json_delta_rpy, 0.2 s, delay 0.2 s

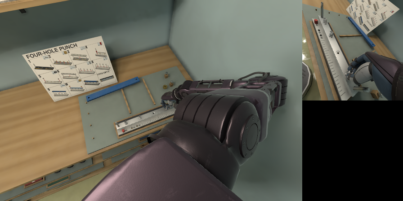R 259 -369 86, -18 11 -98, 98 9 -17, 6, tips 13 30 104, 20 49 105, 5 49 104, -8 36 47, -18 35 43. Base. Head -48 60. Camera 94 -54 762, 33 -37 -87, -75 -67 0

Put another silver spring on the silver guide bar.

{"arm": {"grip": 0.00}}
